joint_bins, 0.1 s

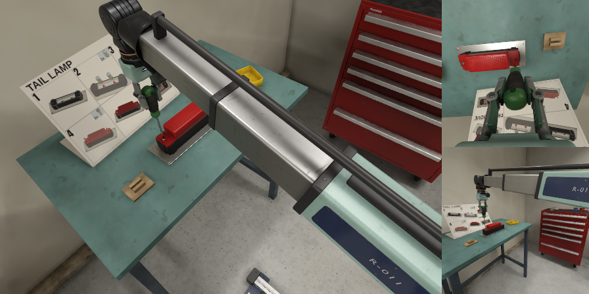R joints 3 101 181 181 0 -100 -1, 857 -46 223, 1 0 -100, 4 100 0, 33. Torso joints 667. Base. Camera 298 238 733, 46 -43 -78, -74 -67 -7

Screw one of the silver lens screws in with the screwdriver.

128 128 128 128 128 128 86 48 128 128 128 128
